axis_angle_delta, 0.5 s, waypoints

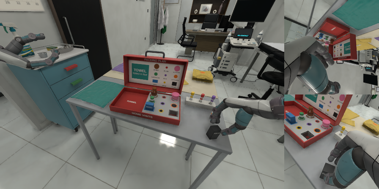R 518 -348 81, 0 26 -97, 100 0 0, 36, tips 22 30 153, 30 85 155, 6 87 154. L 779 318 337, 62 -73 27, 31 55 77, 52, tips 21 -22 153, 30 -94 155, 6 -94 154. Base. Head -6 36. Camera 266 -9 441, 80 -9 -59, -11 -99 0

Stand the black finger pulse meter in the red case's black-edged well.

right position: 0.0 0.5 -2.1; rotation: 0.03 0.04 -1.00 0.5; gripper: 2.6; thumb: 0.0 0.2 0.0; index: 0.0 -0.4 -0.1; middle: 0.0 -0.9 0.0
left position: 0.0 0.0 0.0; gripper: 5.2; thumb: 0.0 0.0 0.0; index: 0.0 0.0 0.0; middle: 0.0 0.0 0.0
base: 0.0 0.0 0.0
